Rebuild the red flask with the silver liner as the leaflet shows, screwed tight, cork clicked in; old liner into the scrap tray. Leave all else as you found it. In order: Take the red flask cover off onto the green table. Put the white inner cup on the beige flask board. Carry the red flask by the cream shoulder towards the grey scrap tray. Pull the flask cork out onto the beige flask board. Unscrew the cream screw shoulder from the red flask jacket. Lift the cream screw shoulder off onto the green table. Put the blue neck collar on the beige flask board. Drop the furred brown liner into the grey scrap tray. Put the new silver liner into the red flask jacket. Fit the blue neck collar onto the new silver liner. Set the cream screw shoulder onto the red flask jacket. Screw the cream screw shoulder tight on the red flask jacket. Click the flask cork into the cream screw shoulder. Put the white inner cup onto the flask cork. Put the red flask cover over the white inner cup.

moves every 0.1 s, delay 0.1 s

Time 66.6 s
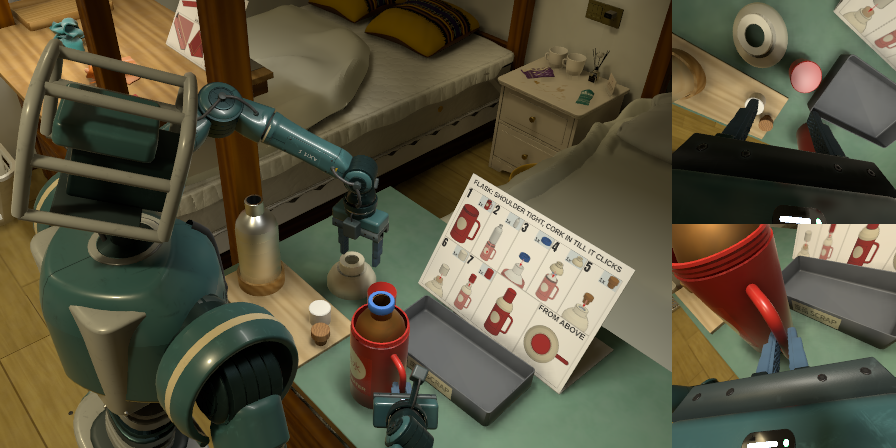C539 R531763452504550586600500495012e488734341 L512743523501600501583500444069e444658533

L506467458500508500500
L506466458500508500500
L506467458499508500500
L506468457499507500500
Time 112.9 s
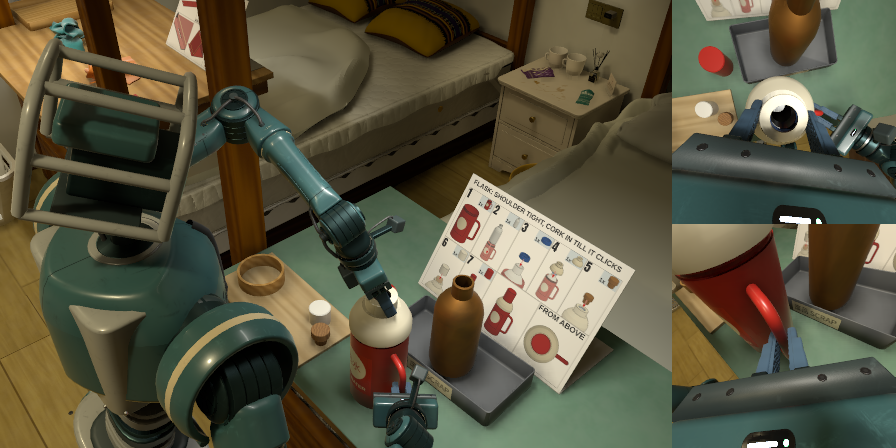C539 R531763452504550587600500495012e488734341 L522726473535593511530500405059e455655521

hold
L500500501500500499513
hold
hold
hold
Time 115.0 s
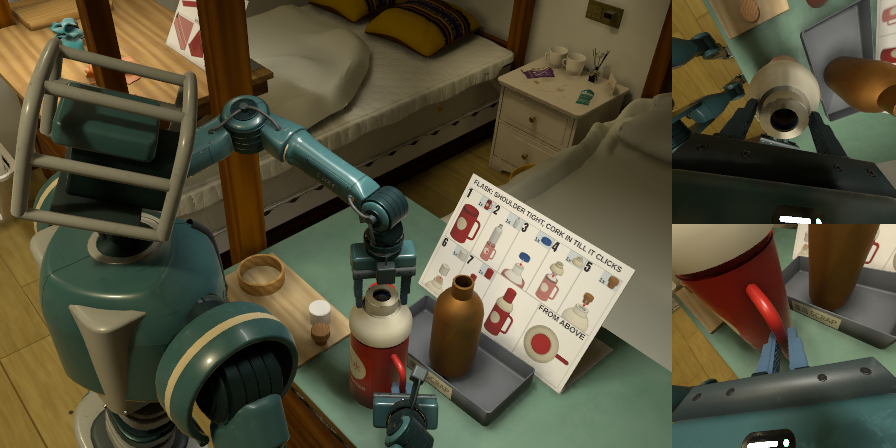C539 R531763452504550587600500495012e488733341 L520726473500600500598500517072e460656514

L501500500500489500500
hold
L500500500500500500460
L500500500500500500460
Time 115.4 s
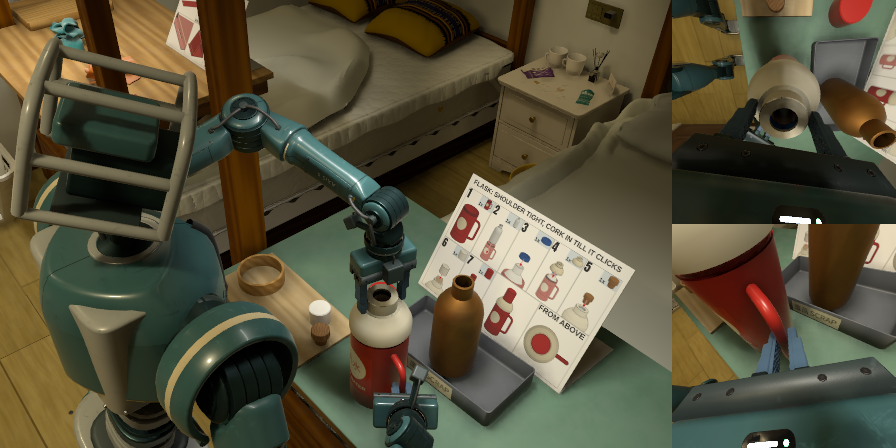C539 R531763452504550587600500495012e488733341 L520726472500600500590500543072e460655514

L500500501500500500460
L500500500500500500460
L500500500500500500490
L500500500500500500490
L500500500500500500490
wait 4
L500501500500523500500
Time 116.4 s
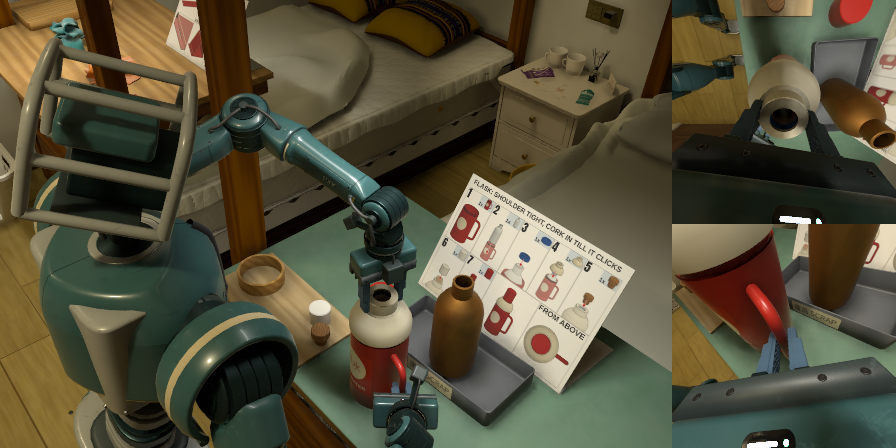C539 R531763452504550587600500495012e488733341 L520726472500600500590500544059e460655514

L500501500500547500500
L500501500501556500500
L500501500501556499500
L500501501501557499500
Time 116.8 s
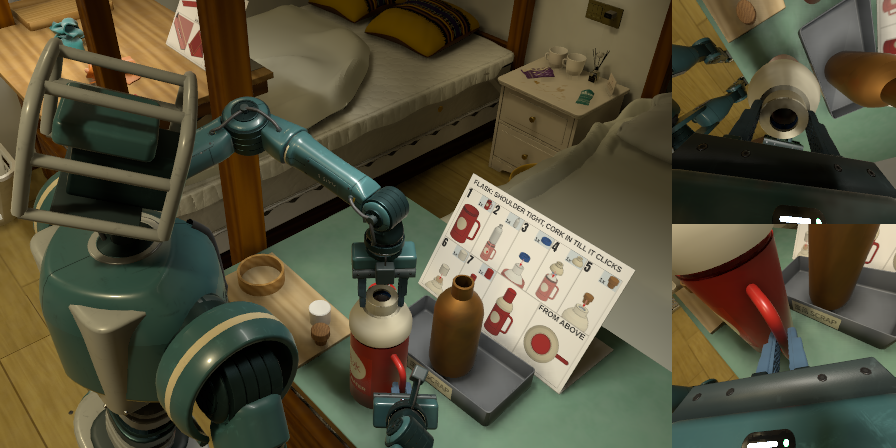C539 R531763452504550587600500495012e488733341 L520726472500600500600500492059e460657515

L500501501501557499500
L500501501501556499500
L500501501500556498500
L501501501500557498500
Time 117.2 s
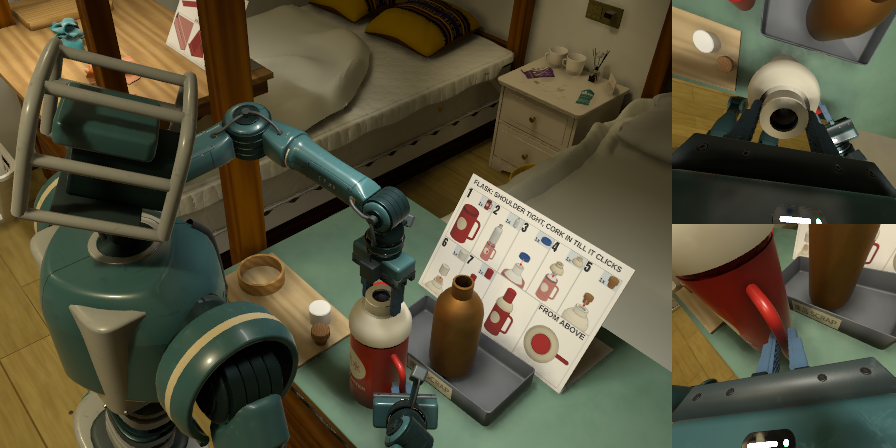C539 R531763452504550587600500495012e488733341 L520726472499600500561500421059e460660516

L501501500500557498500
L501501500500557498500
L500501500500556499500
L500501501500556499500
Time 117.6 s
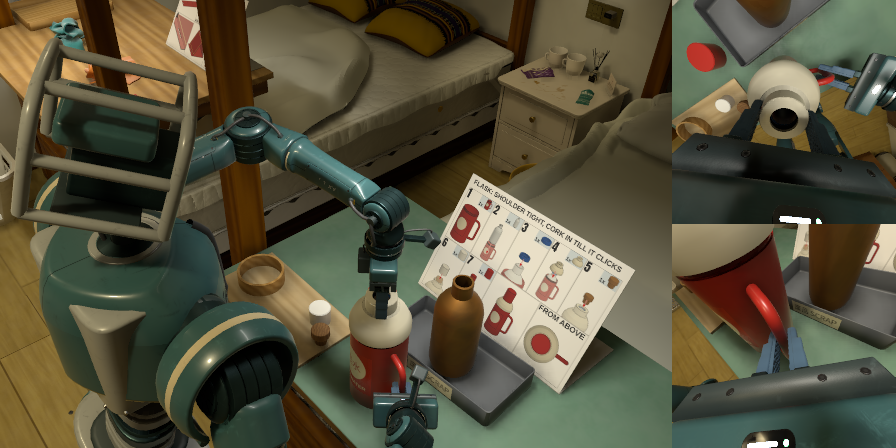C539 R531763452504550587600500495012e488733341 L520727472500600500482500402059e460663516

L500501501500557499500
L500501501500557499500
L501501501500556499500
L501501501500556499500
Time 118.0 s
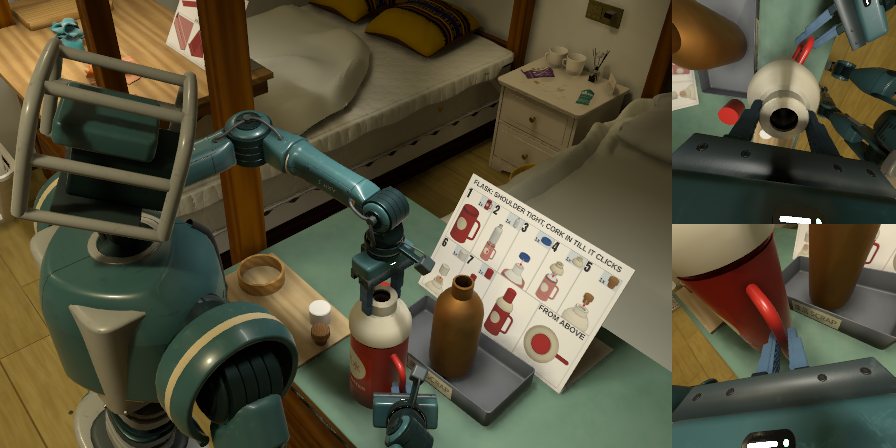C539 R531763452504550587600500495012e488733341 L520727472499600500415500447059e460665517

L500501500500557498500
L500501501500557498500
L501501501500557498500
L501501501499557499500
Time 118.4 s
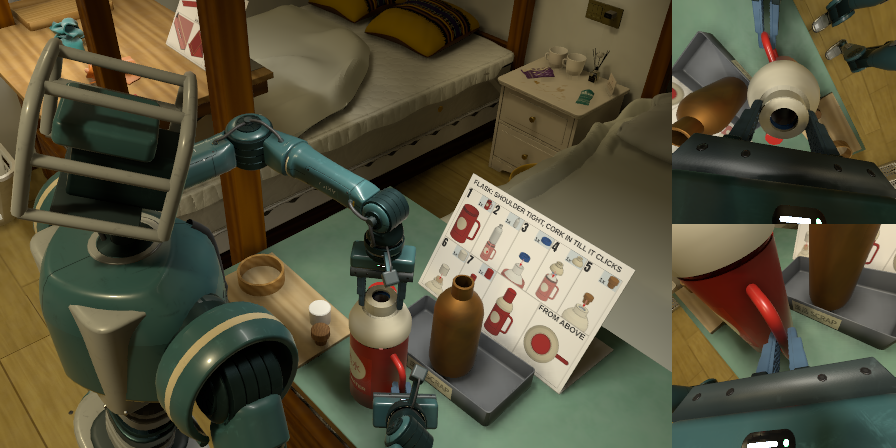C539 R531763452504550587600500495012e488733341 L520727472499600501404499526059e461667517

L501501500499556499500
L501501500499556498500
L501501500499557498500
L501501500499557498500
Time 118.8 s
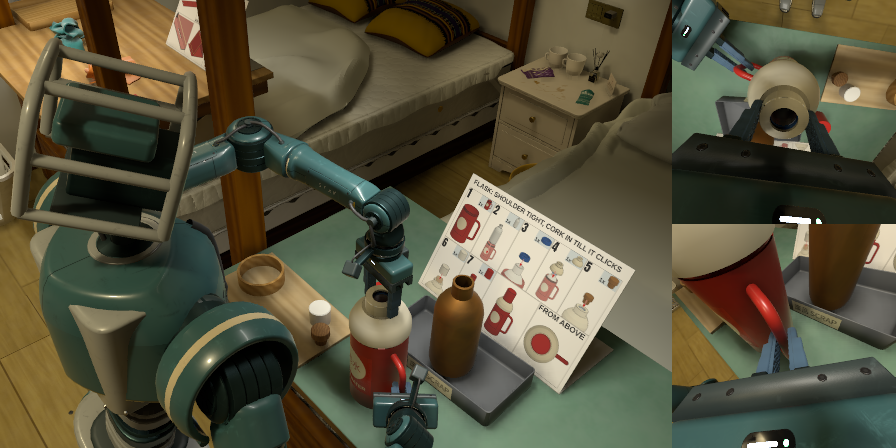C539 R531763452504550587600500495012e488733341 L520727472499600501454499589059e461668517

L501501500499553499500
L501501500499533499500
L500501500499513499512
hold
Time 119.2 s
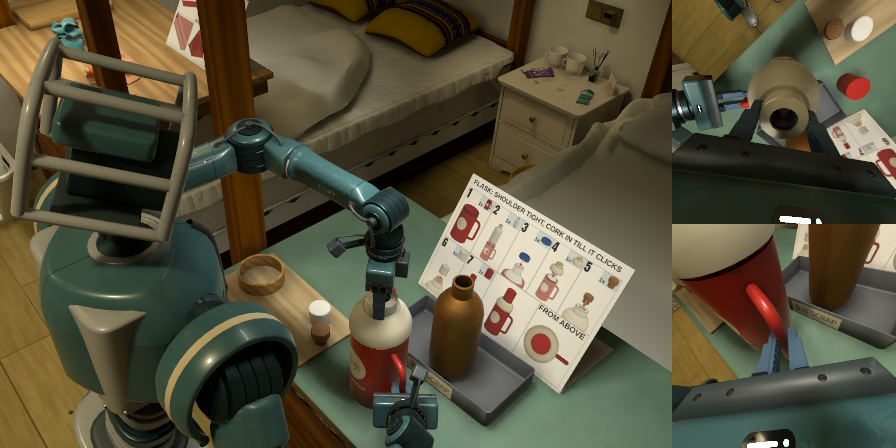C539 R531763452504550587600500495012e488733341 L520727472500600501522499598059e461669517

hold
hold
L500500500499496500500
L500500500499476500500
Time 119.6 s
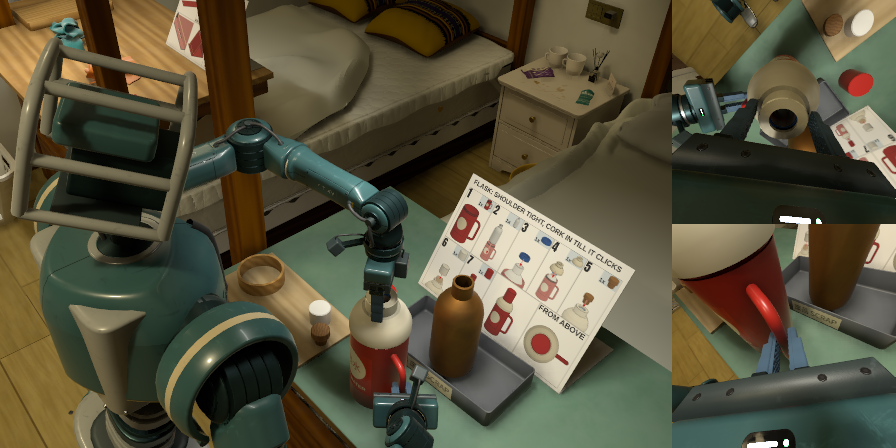C539 R531763452504550587600500495012e488733341 L520727472500600500524500597071e460669517

L500500500500456501500
L500500500500446501500e501494498
L501500500499443500500
L501500500499443500500
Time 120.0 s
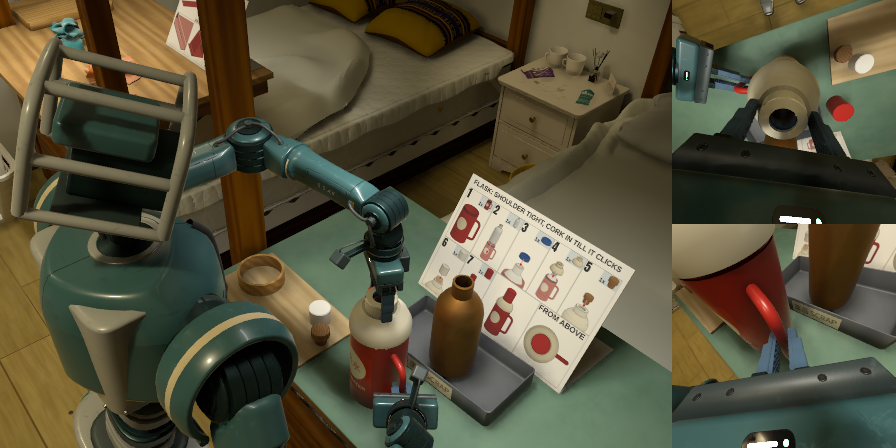C539 R531763452504550587600500495012e488733341 L520727472500600500472500596071e460668517

L500500500499443501500
L500500500500443501500
L500500500500443501500
L500500500499443500500
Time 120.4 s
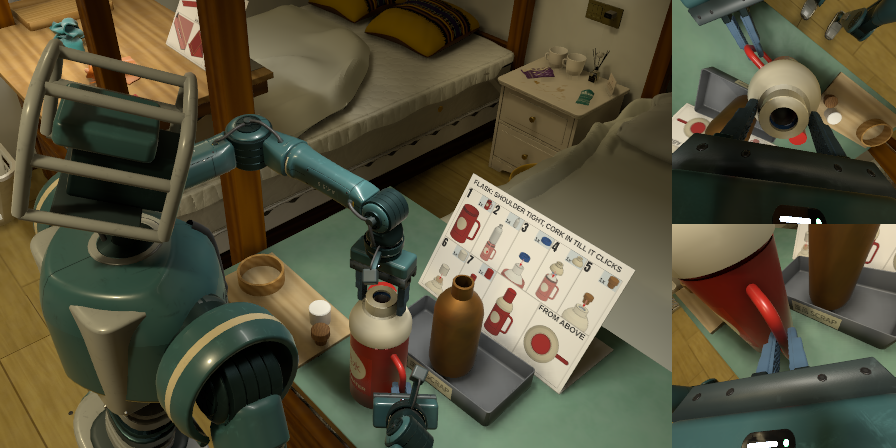C539 R531763452504550587600500495012e488734341 L520727473500600500410500543071e460667517

L500500500499443500500
L500500500500443501500
L500500500500443501500
L500500500499444500500
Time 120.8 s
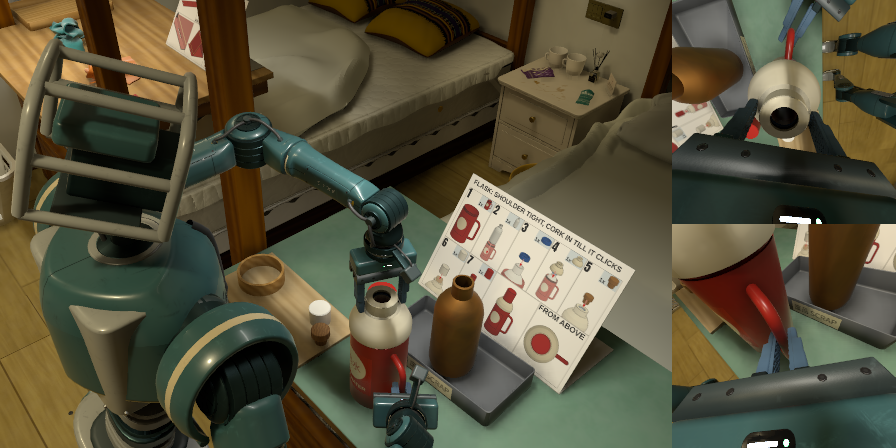C539 R531763452504550587600500495012e488734341 L520727473500600500407500462071e460666517

L500500500499444500500
L500500500500443501500e500492498
L500500500500443501500
L501500500500443500500
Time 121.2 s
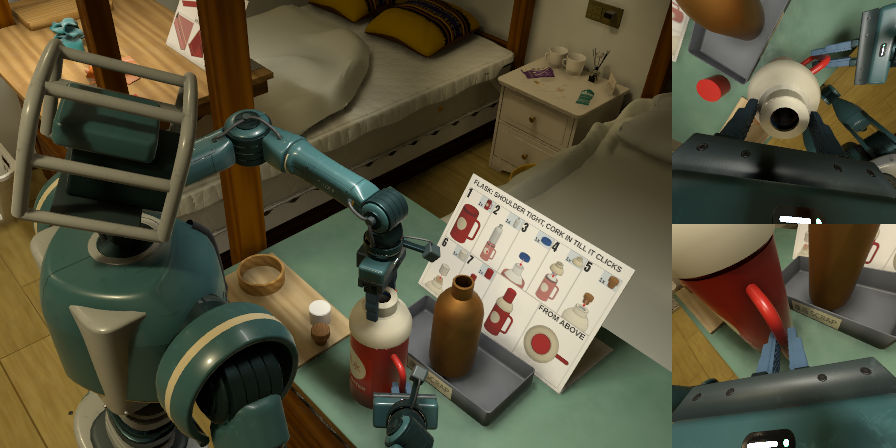C539 R531763452504550587600500495012e488734341 L520727473500600500465500406071e460664517

L500501500499443500500
L500500500499443500500
L500500500500443501500
L500500499500443501500
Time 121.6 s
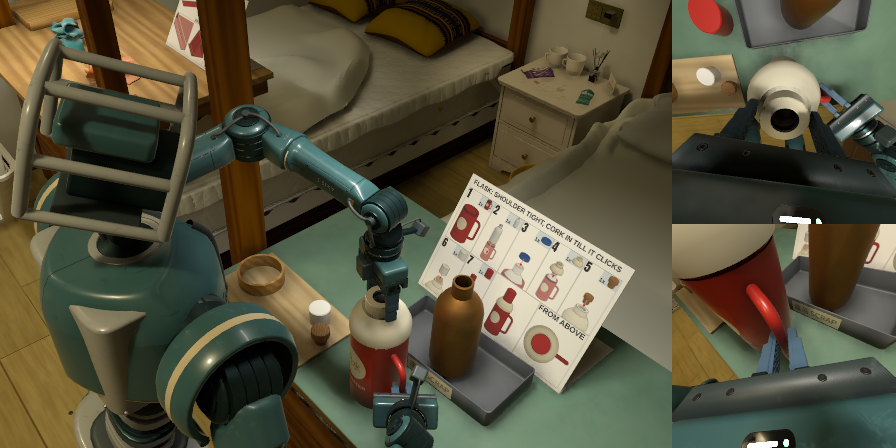C539 R531763452504550587600500495012e488733341 L520727473501600500546499411071e460661516

L500500500499444501500
L500500500499444500500
L500500501500443501500
L500500500500443501500
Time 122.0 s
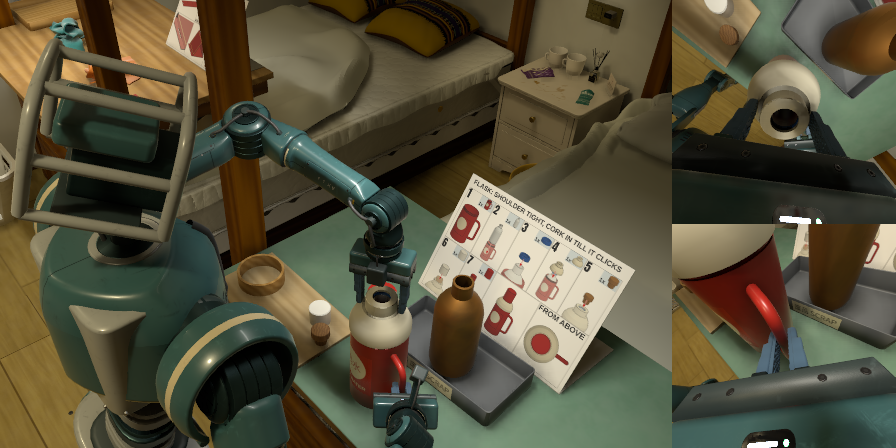C539 R531763452504550587600500495012e488733341 L520727473500600500597500474071e460659516

L500500500499447500500
L500500500500466500500
L500500500500487500500
hold
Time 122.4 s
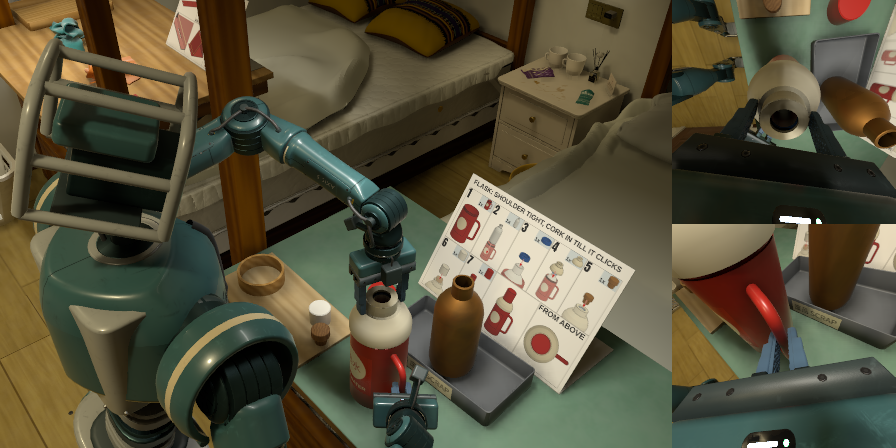C539 R531763452504550587600500495012e488733341 L520727473501600500590499543071e460657515

L500501500500500500460
L500501500500500500460
L500500500500500500460
L500500500500500500490
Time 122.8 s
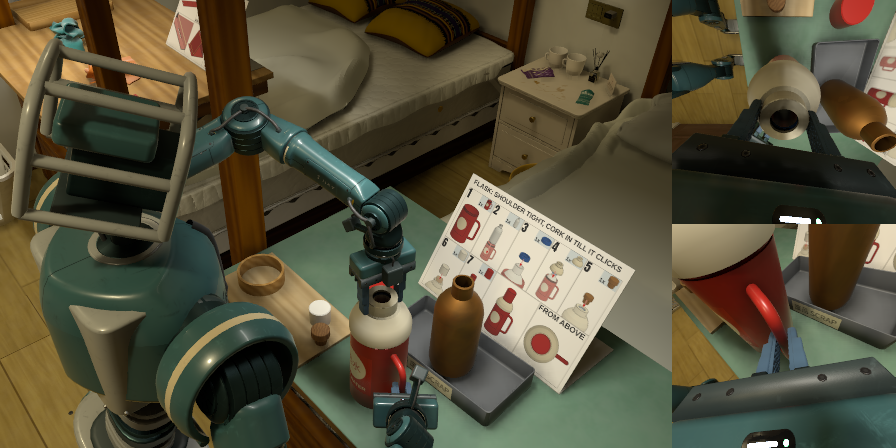C539 R531763452504550587600500495012e488733341 L520727473501600500590499545060e460657515

L500500500500500500490
L500500500500501500490
hold
hold
hold
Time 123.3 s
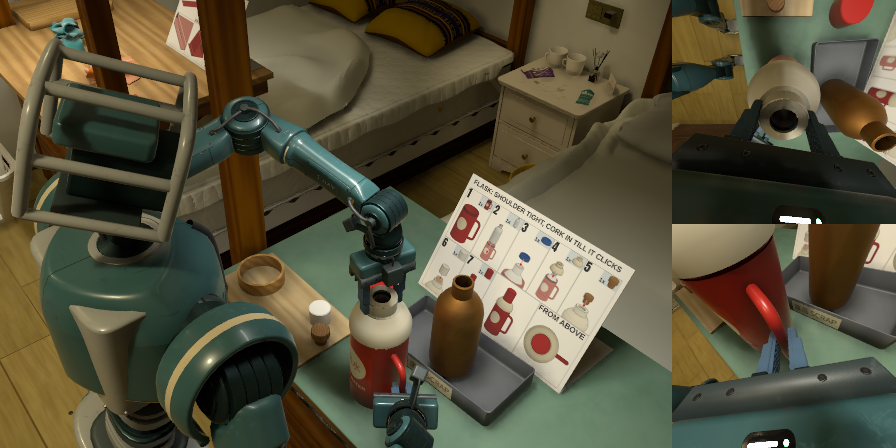C539 R531763452504550587600500495012e488733341 L520727473501600500590499544059e460657515

hold
L500500500500523500500
L500500500500546500500
L500500500500556500500
L500500500500556500500
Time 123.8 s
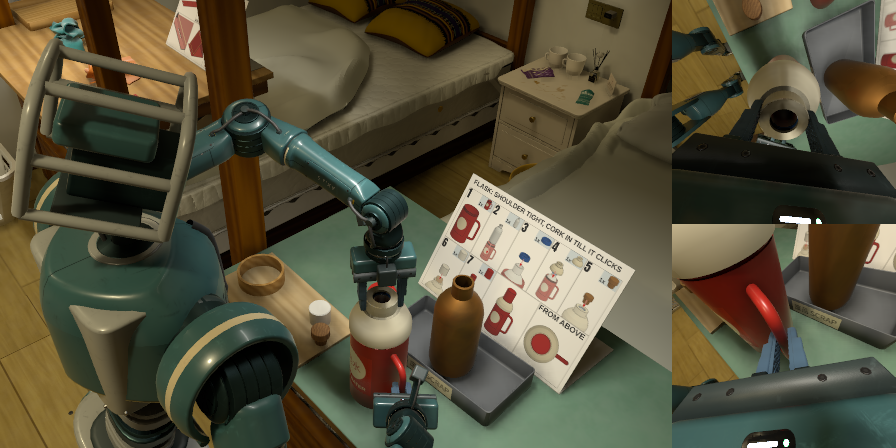C539 R531763452504550587600500495012e488733341 L520728473500600500600500503059e460658515

L500500500501556499500
L500500500501557499500
L500500500501557499500
L501500500501557499500
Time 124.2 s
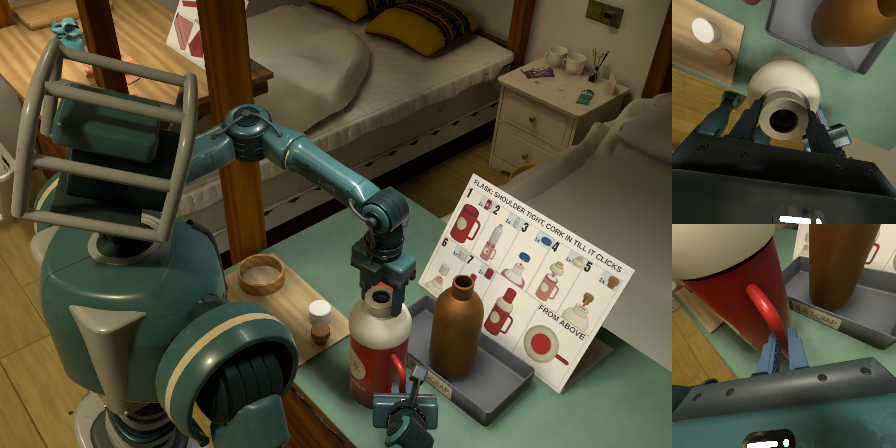C539 R531763452504550587600500495012e488733341 L520728472500600500569500428059e460661516

L501500501500556499500
L500500501500556498500
L500500500500557498500
L500500500500557498500
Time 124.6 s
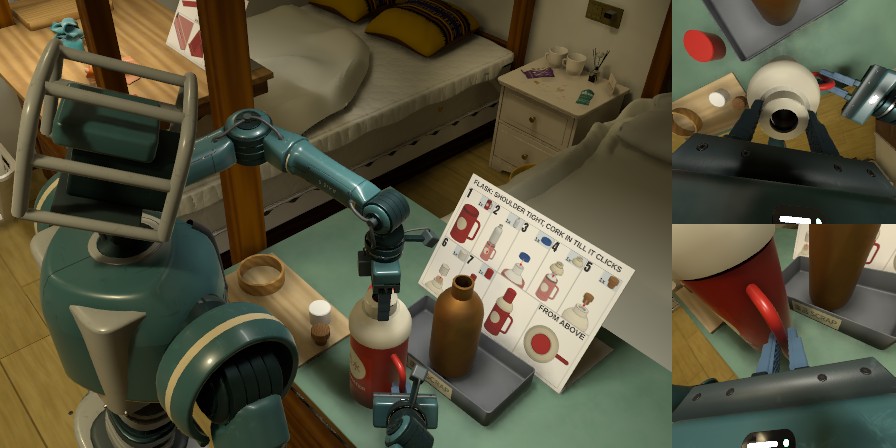C539 R531763452504550587600500495012e488733341 L520728472499600500494500400059e461664516

L501500500500557499500
L500500501500557499500
L500500501500557499500
L500500501500556498500e499500502
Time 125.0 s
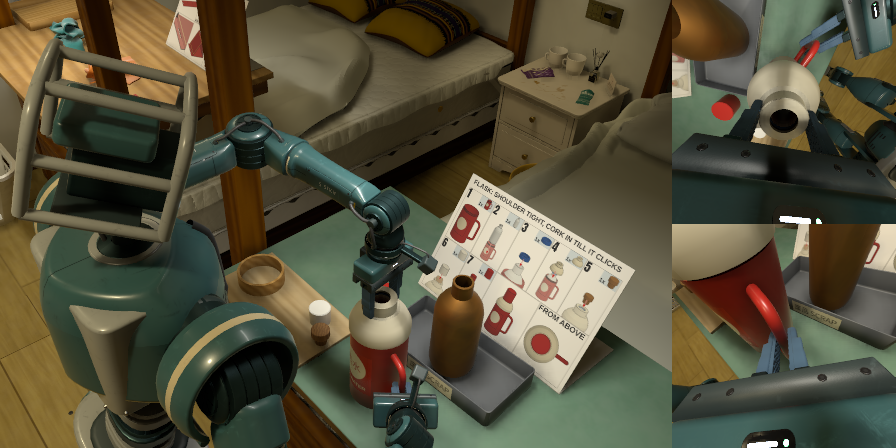C539 R531763452504550587600500495012e488733341 L520728472499600500422500438059e461666516

L501500501500556498500
L501500501500557498500
L501500501500557498500
L501500501500557498500
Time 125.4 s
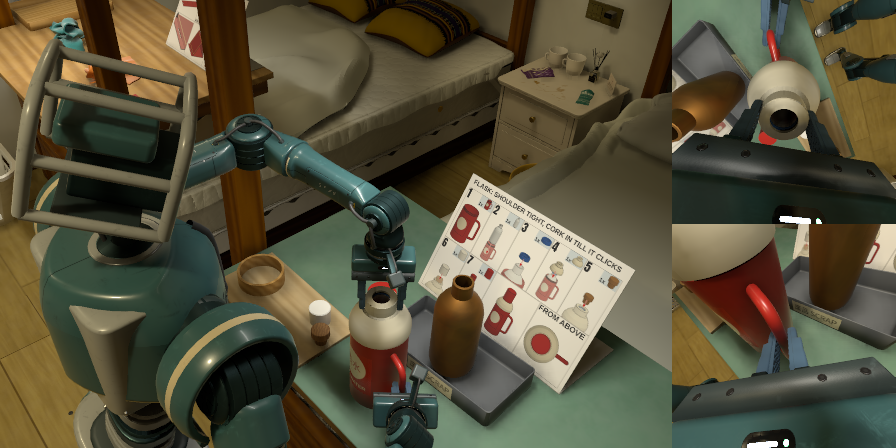C539 R531763452504550586600500495012e488734341 L520728472499600500401499516059e461666517

L501500501500557498500
L501500501499557498500
L501500501499556498500
L501500500499556498500
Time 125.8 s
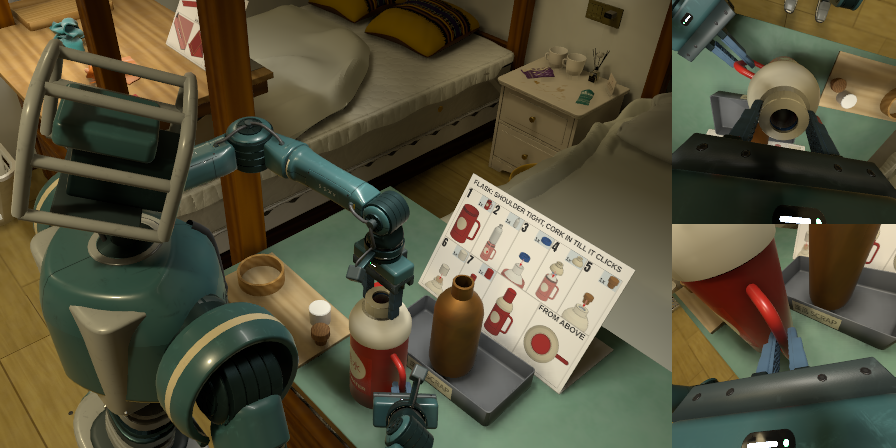C539 R531763452504550586600500495012e488734341 L520728472499600501445499584059e461668517

L501500500499557498500
L501500500499553498500
L501500500499534499500
L501500500499513499512
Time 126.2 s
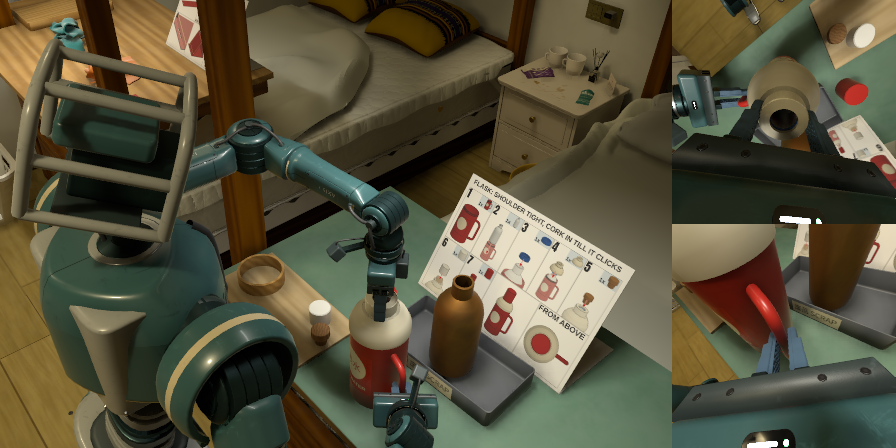C539 R531763452504550587600500495012e488734341 L520728472500600501519499598059e461669517

hold
hold
hold
L500500500499496500500
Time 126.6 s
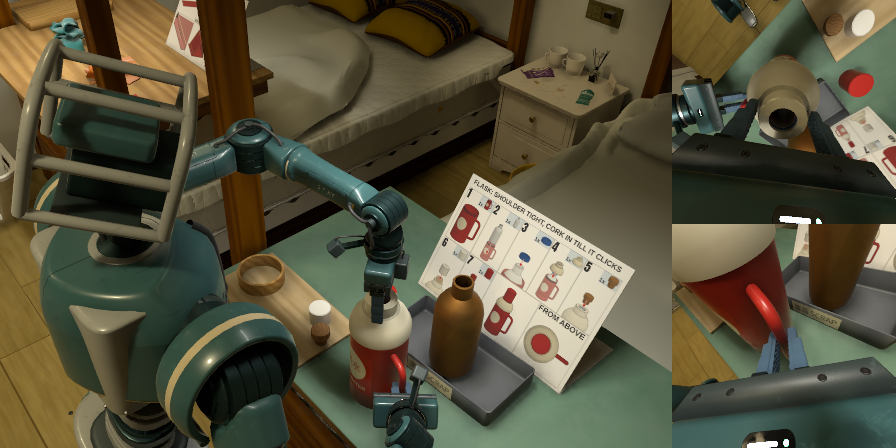C539 R531763452504550587600500495012e488734341 L520728473500600501524499597071e460669517

L500500500499479500500
L500500500499460501500
L500500500500451501500
L500500500500449501500
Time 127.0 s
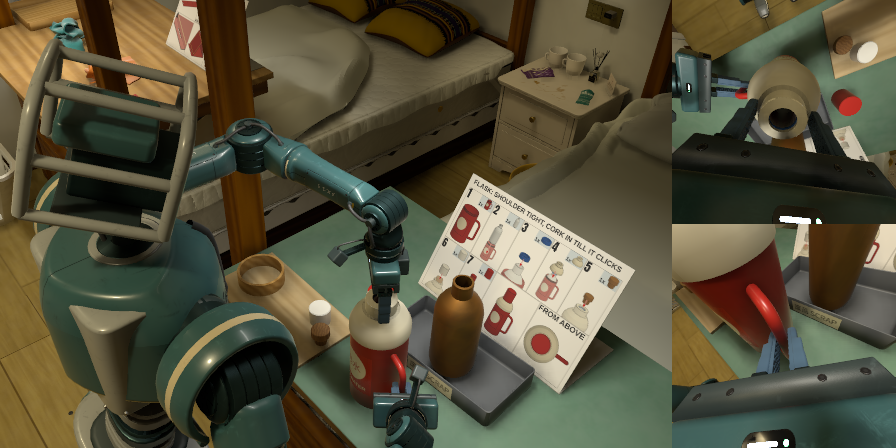C539 R531763452504550587600500495012e488734341 L520728473500600500485500599071e460669518

L500500499500448500500
L500500500499448500500
L500500500499449500500e500495500
L501501500499449501500
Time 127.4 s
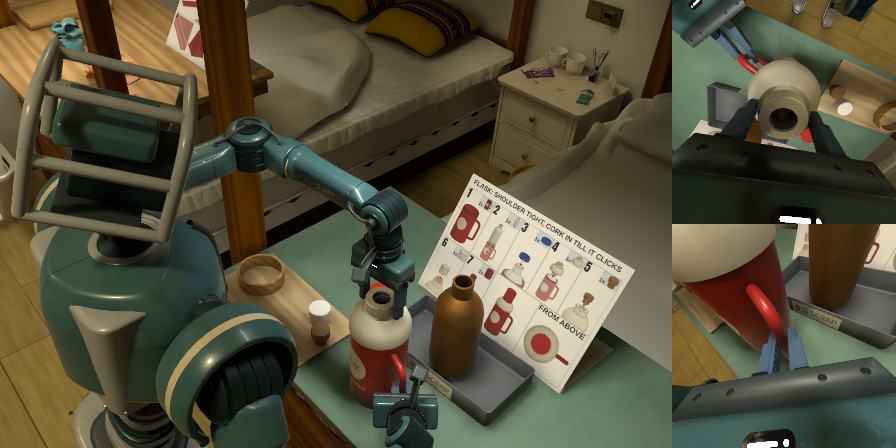C539 R531763452504550587600500495012e488734341 L520728473500600500421500562071e460668517

L500501500500448501500
L500500500500448501500
L500499500500449500500
L500500500499449500500
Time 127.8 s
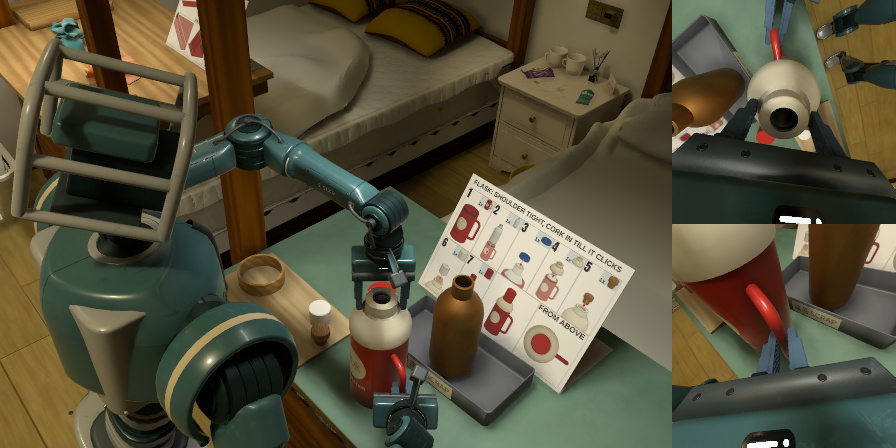C539 R531763452504550587600500495012e488733341 L520728473500600500400500491071e460667517

L500500500499448500500
L501500500500448501500
L500500500500449501500
L500501500500449500500
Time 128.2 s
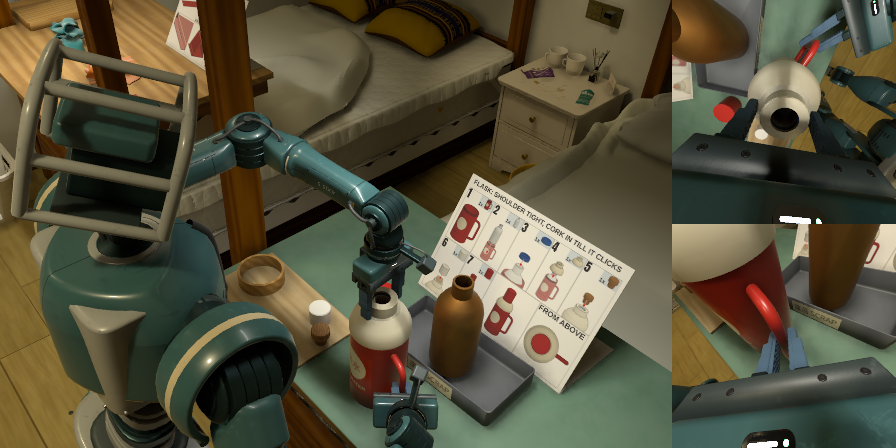C539 R531763452504550587600500495012e488733341 L520728473500600500434500425071e460666517

L500500500499448500500
L500500499499448501500e500492498
L500500500500448501500
L500500500500452500500
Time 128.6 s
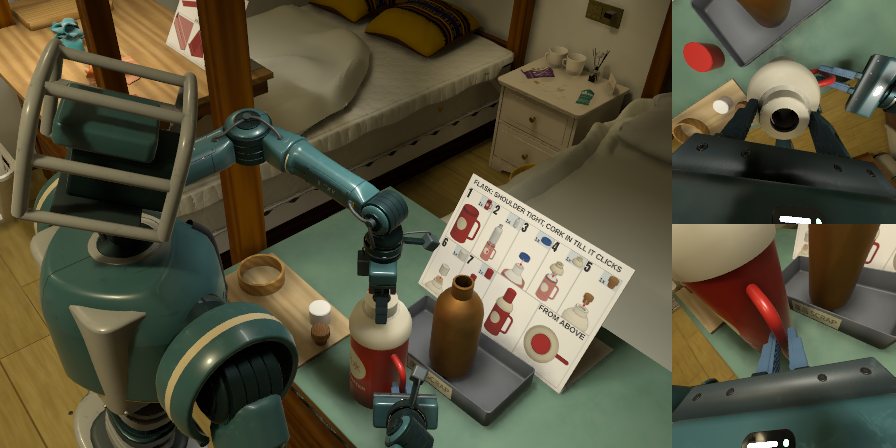C539 R531763452504550587600500495012e488734341 L520728472500600500503500400071e460664517

L500500500500470500500
L500500501500489500500
L500500500500498500500
L500500500500500500460
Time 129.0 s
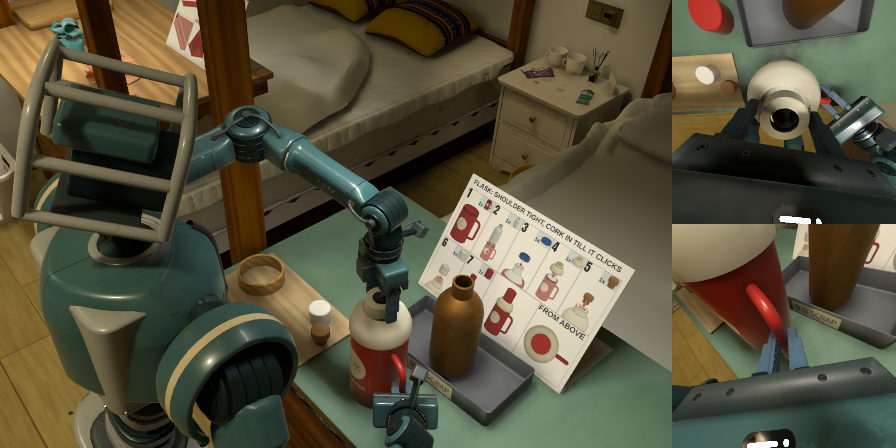C539 R531763452504550587600500495012e488734341 L520728473500600500539500408071e460662516

L500500500500500500460
L501500500500500500460
L500500500500500500460
L500500501500500500490
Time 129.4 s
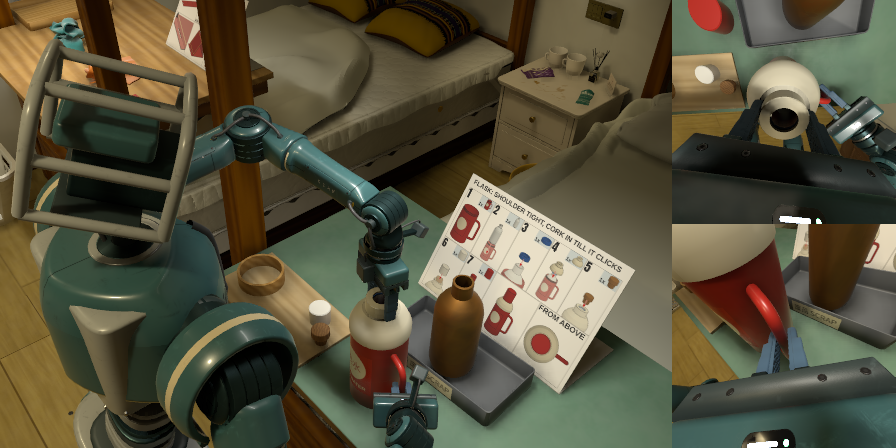C539 R531763452504550587600500495012e488734341 L520728472500600500539500408059e460662516

L500500501500500500490
L500500501500500500490
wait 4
L500500501500523500500
L500500501500546500500
L500500501501555500500
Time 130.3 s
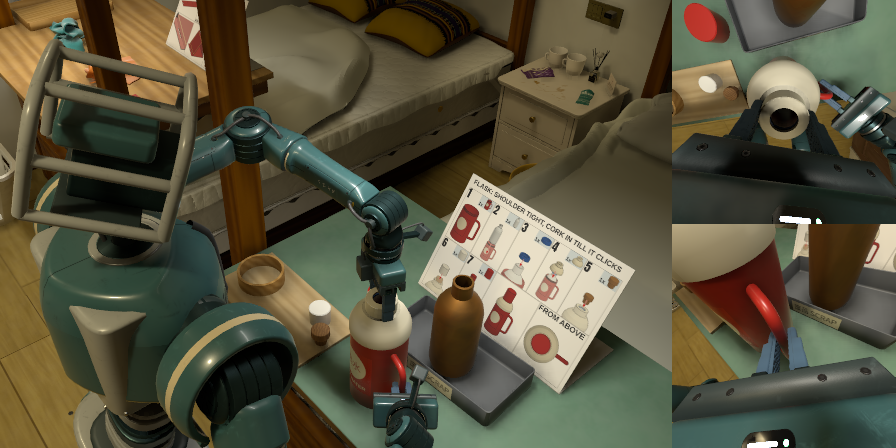C539 R531763452504550587600500495012e488734341 L520728472500600500518500402059e460662516

L500500501501556499500
L500500501501556499500
L501500501501552499500
L501500500501533499500
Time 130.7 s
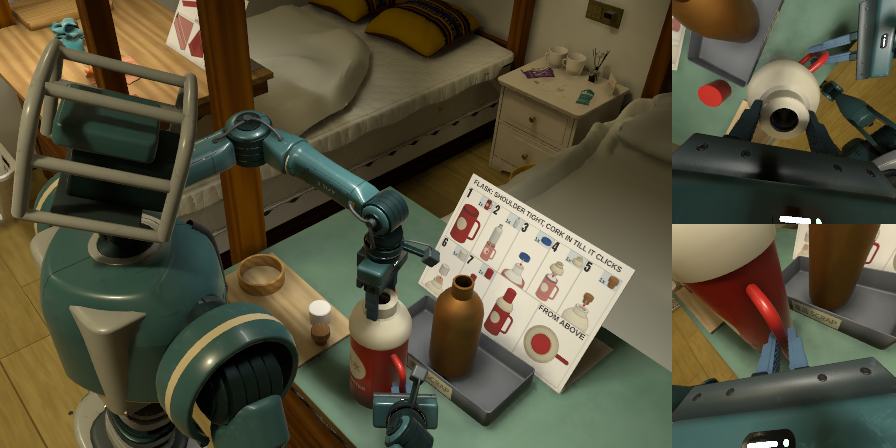C539 R531763452504550587600500495012e488734341 L520729472499600500441499419059e460665517

L501500500501514499500
hold
hold
L500500501500518498500
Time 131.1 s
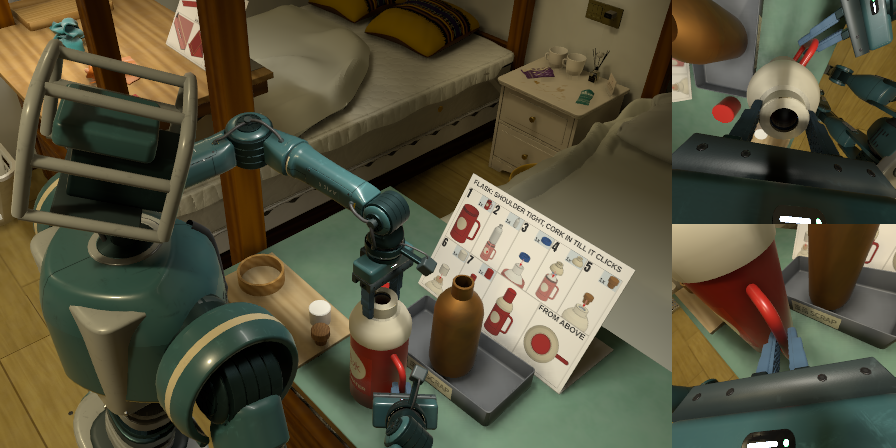C539 R531763452505550587600500494012e488734341 L520729472499600500426499432059e461666516

L500500501500533498500
L499500499500527499500
L497501497500515501500
L497501497499507502500
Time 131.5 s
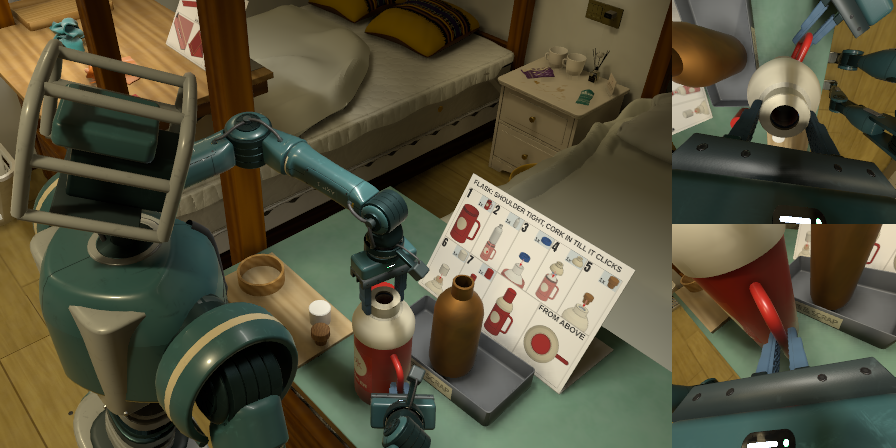C539 R530763452505550587600500495012e487734340 L521728473502600501411502455059e460666517

hold
L496501497499504502515
hold
hold
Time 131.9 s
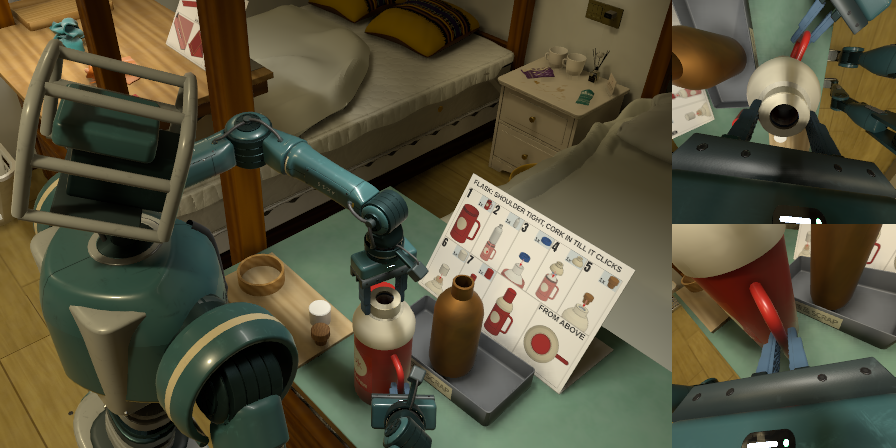C539 R530763452504550587600500495012e488733340 L520728473501600501410502457066e460666517

hold
L500498499
L500486499
L497472501500502500485
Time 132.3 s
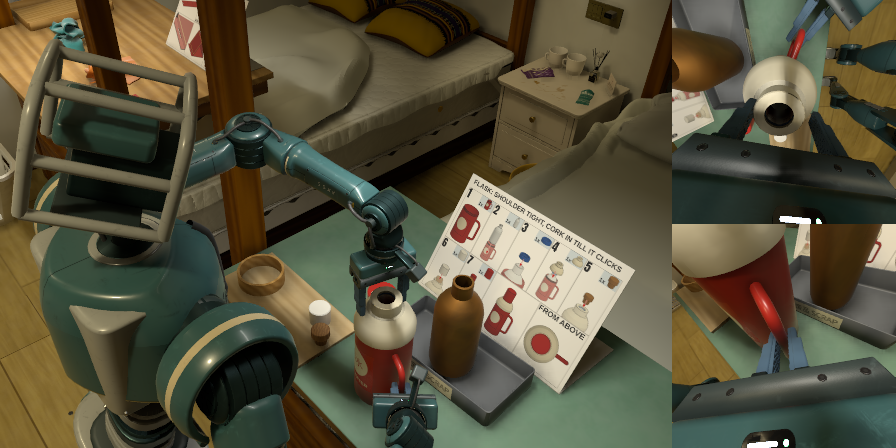C539 R531763452504550586600500495012e488733341 L520728473500600500409500459074e460666517

L487467512500505500500
L475472523500508500500
L469491532500509500500
L467513534500510500500
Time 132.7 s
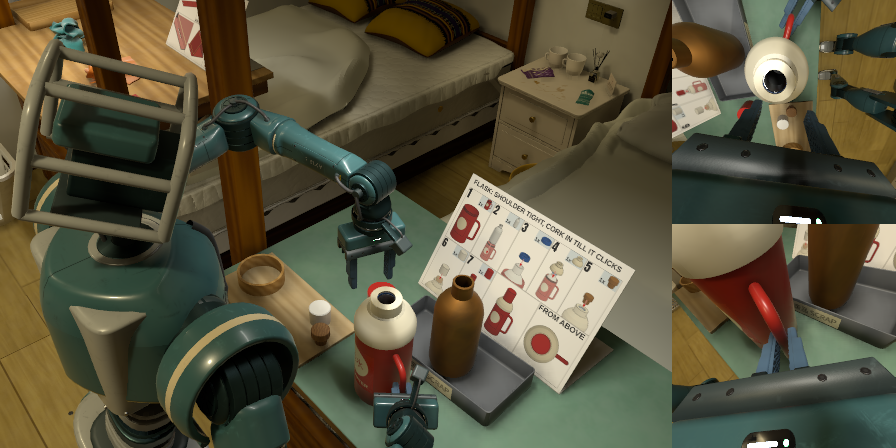C539 R531763452504551586600501495012e488734341 L513716479501600500406501467059e455660523

L470531531500510500500
L473540526500510501500
L477544522500510501500
L480547519500510500500
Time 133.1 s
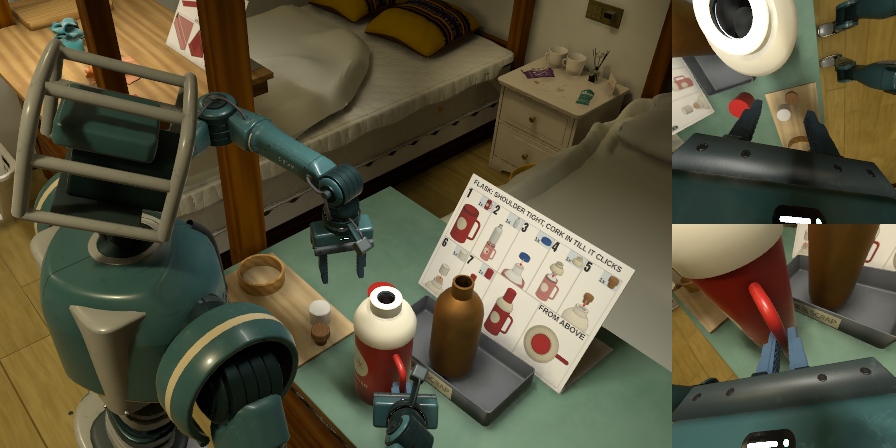C539 R531763452504551586600500495012e488734341 L501729491500600500402500481059e443665535

L483549517500510500500e484520512
L484550516500510500500
L486551514500510500500
L488550511500510500500
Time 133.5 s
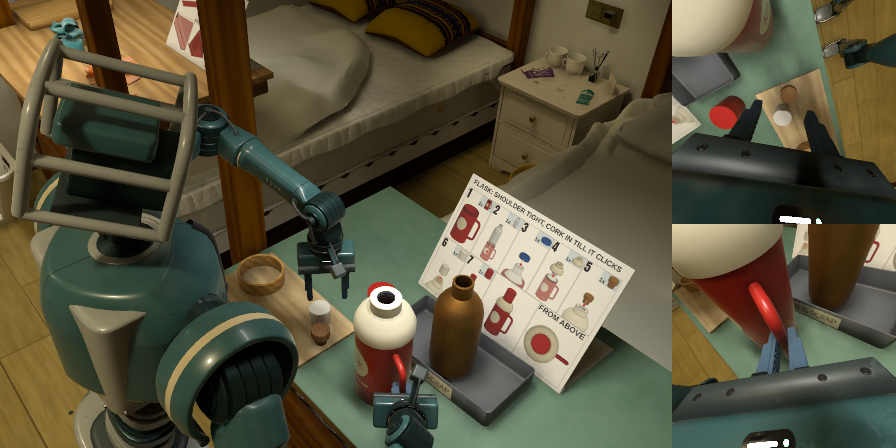C539 R531763452504551586600500495012e488733341 L493750499500600500400500496059e436674541

L491541509501508500500
L493530507501505500500
L496516504500503500500
hold
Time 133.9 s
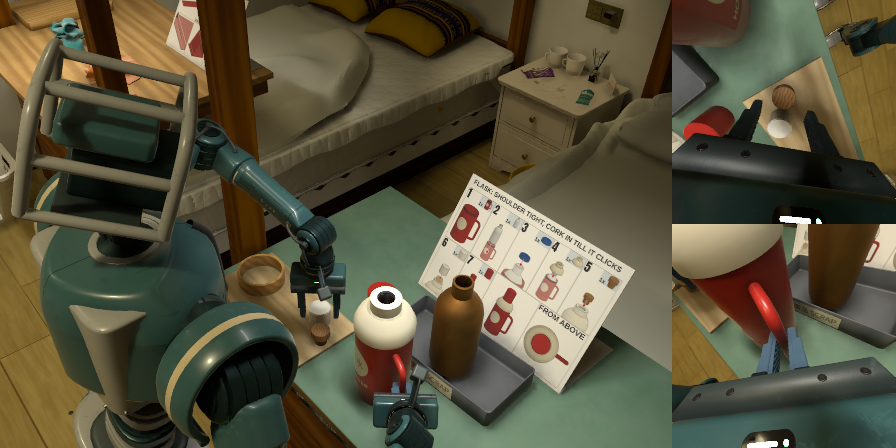C539 R531763452504551586600500495012e488733341 L490766502500600500400500507059e433683542

hold
hold
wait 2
L501513499
L502526499
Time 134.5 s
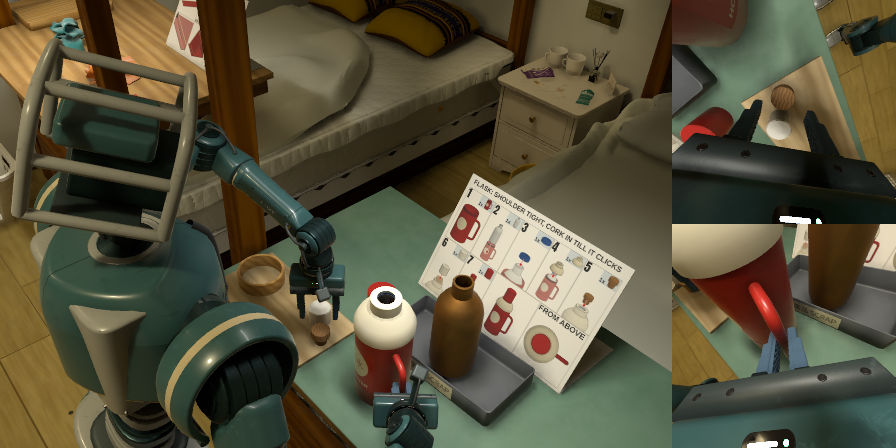C539 R531763452505551586600500495012e488733341 L490767502500600500400500507059e432684542

L501531499
L500527500500500499460
L500518500500500499460
L500509500500500500460
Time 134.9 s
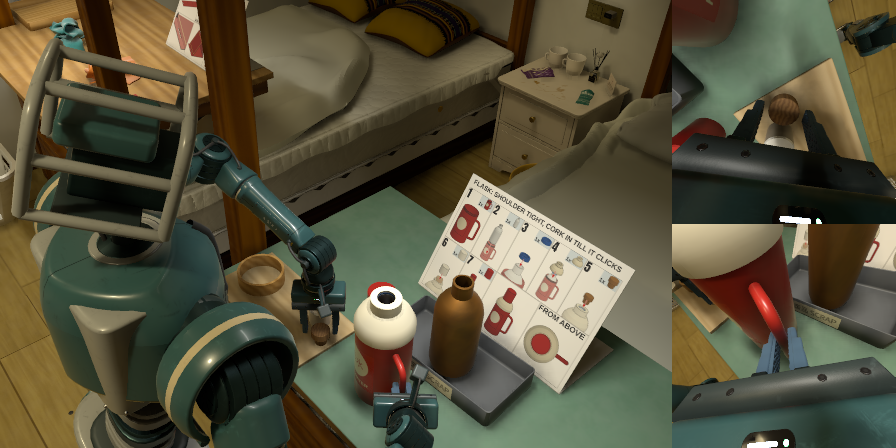C539 R531763452504551586600500495012e488733341 L490779502500600500400500507050e434690539

L500502500500500500460
L500501499500500500490
L500501499500500500490
L500501499500500500490
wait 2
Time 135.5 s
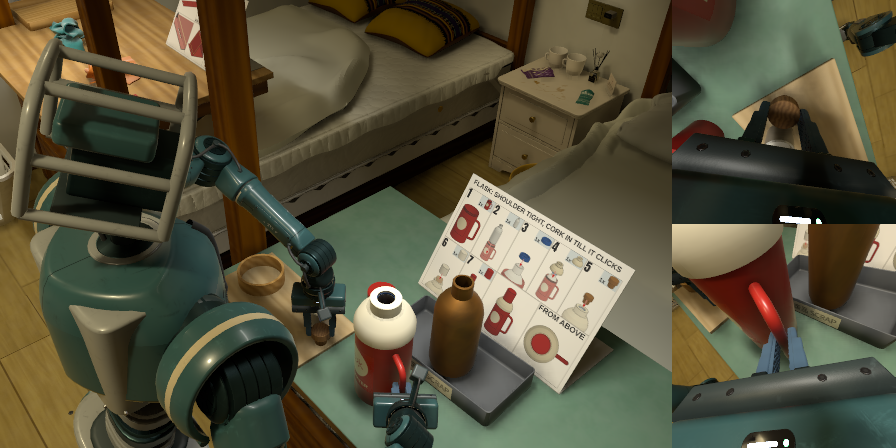C539 R531763452505551586600500495012e488733341 L490780502501600500400500507040e434692539

hold
L499488500
L499476500
L500470500
L500475500
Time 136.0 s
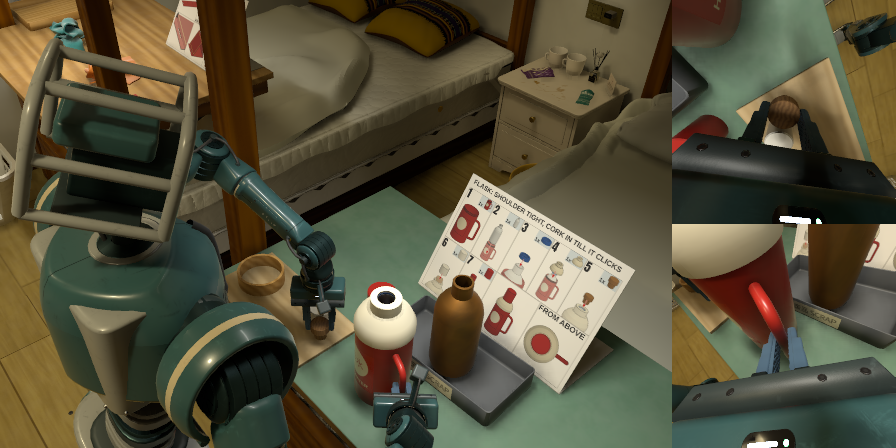C539 R531763452505551586600500495012e488733341 L490773502501600500400501507040e433689540

L500485500
hold
hold
hold
L501484499
